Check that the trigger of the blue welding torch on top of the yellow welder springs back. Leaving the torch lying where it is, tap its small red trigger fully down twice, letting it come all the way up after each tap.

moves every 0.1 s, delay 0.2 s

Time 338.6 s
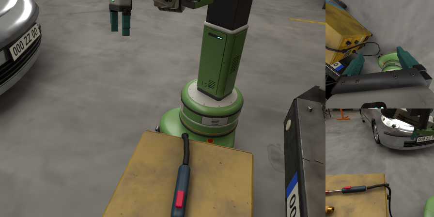C539 R460598485495597476445517582094e479533419

hold
Re497506499
Re492516497
Re489521497
R500500500500500500460e488523498
R498502497500500500460e493523497
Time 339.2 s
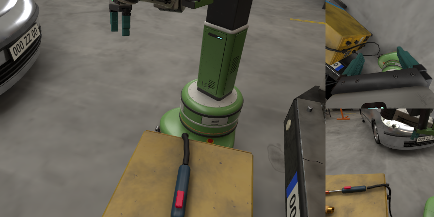C539 R460598485495597477445517582094e478535418

R496504493500500500460e500523494
R493508487500500500460e509522492
R490512482500500500460
R487517474499499501460
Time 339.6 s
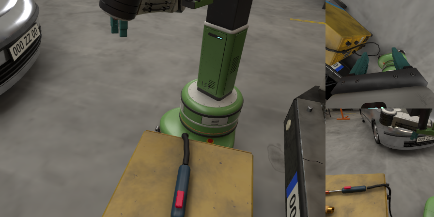C539 R459599483495597477445517582063e475545416

R484520467498498501460
R484523460497497502460
R484525454496495504465e543530488
R487525449495494505500
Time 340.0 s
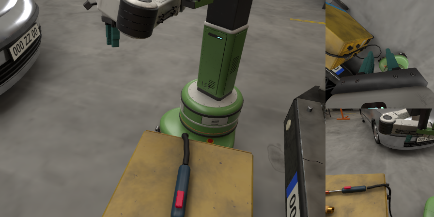C539 R453607472495597475443518581031e485555411

R489524447495492505500e547546494
R494522445494491506500e547543499
R499520444493490507500e549527502
R505517443492490507500
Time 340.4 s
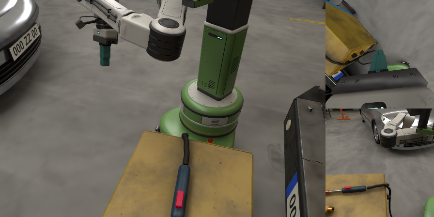C539 R448617451492595469435518573000e504569407

R509515443492490507500
R513512443492489508500
R518510444491489508500
R523508445491489508500
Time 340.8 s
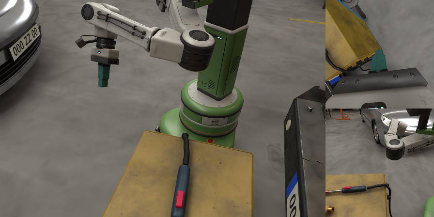C539 R451625427488590457423519561000e525577408

R526505447492489508500
R529503448492488508500
R532501450492488508500
R535500452492489507500
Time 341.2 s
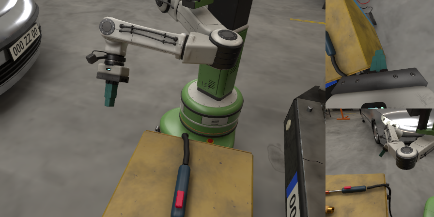C539 R460628404487583445412516545000e546579414

R537499453492489507500
R538498454492489507500
R539498455492490507500
R541497457493491506500
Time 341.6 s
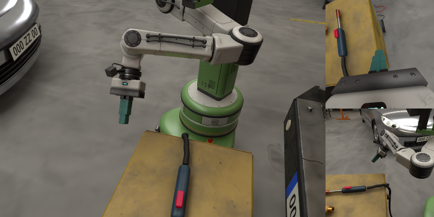C539 R475628384488575434405510529000e563581423

R542497458494491506500
R542498459494492505500e521506522
R542499459495493504500e517508520
R540500461496495503500
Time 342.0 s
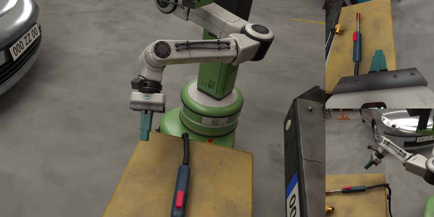C539 R492627366491567426401504515000e575582433

R537502464497497502500
R529505469498498501500
R522506474
R514506482
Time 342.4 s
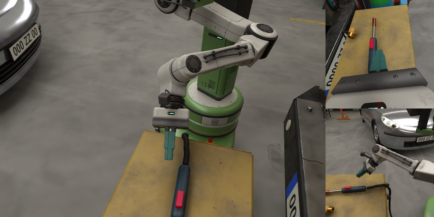C539 R508628350494563423400501508000e581584440

R509505488
R503503494
R501501498
hold
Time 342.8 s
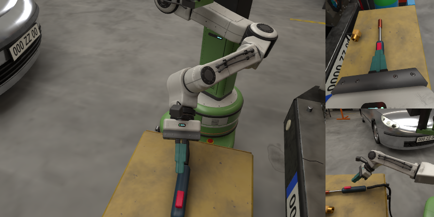C539 R514631343494563422400501508000e581584441

hold
R500501493
R500504485
R499508476
R499511472
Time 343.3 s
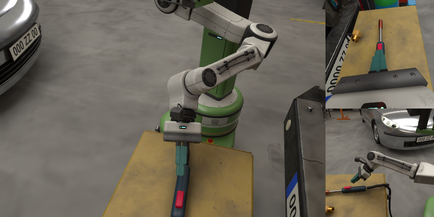C539 R514631341494563422400500508000e581585440

R500511477
R500511487
R500512495
R500514498
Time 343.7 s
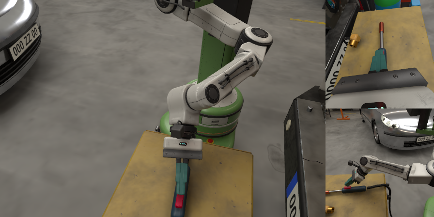C539 R513635331494563422400500508000e576586435

R500516500
R500519501
R500517501
R500517502503500500500
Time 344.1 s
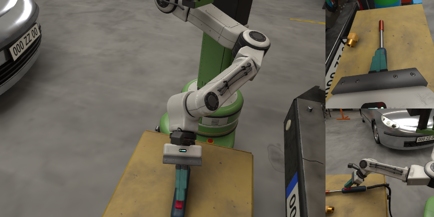C539 R513639330494561421400500508000e574588434

hold
hold
hold
R501509502
R501501502
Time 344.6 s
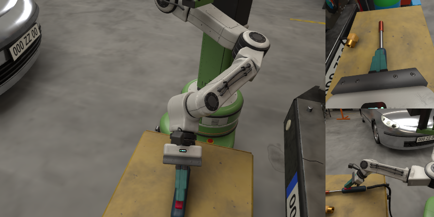C539 R513639330493560421400500509000e574589435

R500494501
R500491501
R500491500
R500492500
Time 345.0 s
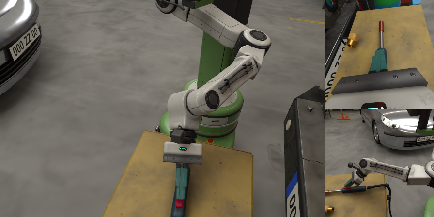C539 R513638330494562422400500508000e575588435

R499498500
R500504500
R500510500
R500514501
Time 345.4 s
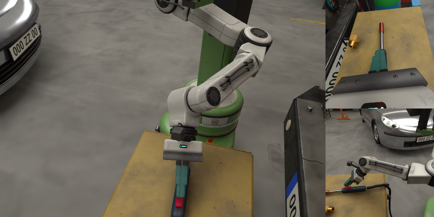C539 R513636330494563423400500508000e575585434

R500516501
R501519501
R501518501
hold
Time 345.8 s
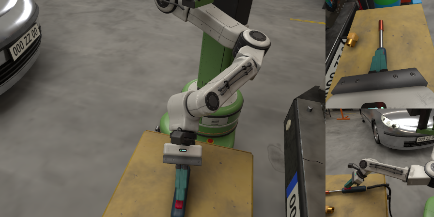C539 R513639330493562422400500509000e574588435

hold
R500517501
hold
R500512501
R501503502
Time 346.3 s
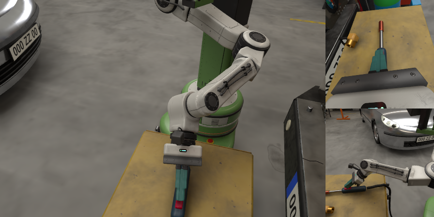C539 R513639330493560421400500509000e575589435

R501493502503499500540
R500484502502500500540
R500475504501500500540
R501467508501500500540
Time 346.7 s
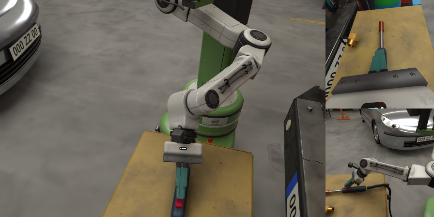C539 R513637331494562422400500508000e575588435

R502466514501500500540
R502467519500500500540
R502470522500500500540
R502475523500500500540
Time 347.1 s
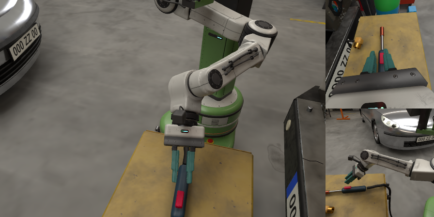C539 R514624335493563422400500508028e578580436

R501480521500500500540
R501486517500500500540
R501493511501500500534e504499505
hold
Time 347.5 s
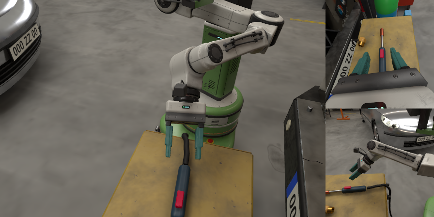C539 R514614344493563422400500508064e583574440

R500499501500500500500
hold
R500500500
hold
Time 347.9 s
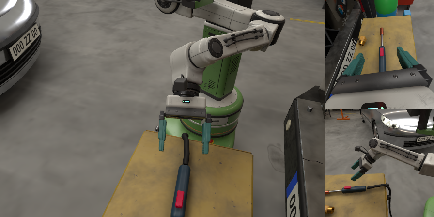C539 R515613346494563423400500508093e584574442

hold
hold
hold
hold
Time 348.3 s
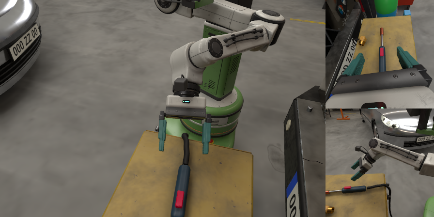C539 R515613346494563423400500508093e584574442

hold
hold
hold
hold
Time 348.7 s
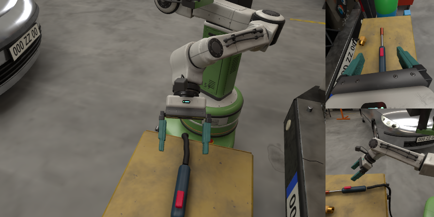C539 R515613346494563423400500508093e584574442

done
